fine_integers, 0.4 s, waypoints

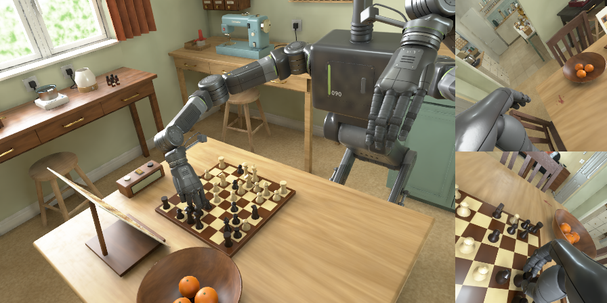R 606 -238 808, 0 0 -100, 34 94 0, 11, tips 15 33 124, 24 59 125, 6 58 125, -10 43 56, -22 42 51. L 520 261 1180, 0 0 -100, -100 0 0, 96, tips 15 12 123, 21 -106 124, 4 -106 125, -13 -107 122, -28 -104 102. Base. Camera 1093 433 1496, -59 -61 -53, -66 74 -12
60634,-23827,80778,-5389,-30910,14,1102,1501,3263,12398,2390,5890,12549,609,5839,12487,-978,4330,5558,-2219,4150,5058,51988,26098,117954,22215,-22208,31,9600,1507,1202,12308,2108,-10566,12424,399,-10619,12530,-1253,-10691,12154,-2813,-10437,10222,0,0,0

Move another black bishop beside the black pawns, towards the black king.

60644,-23790,81121,-5471,-30928,24,1810,1500,2909,12404,2391,6388,12545,608,6332,12481,-989,4262,5573,-2192,4151,5051,51974,26049,117970,22214,-22195,2,9600,1507,1202,12308,2108,-10566,12423,399,-10619,12530,-1253,-10691,12154,-2813,-10437,10222,-45,2,-2
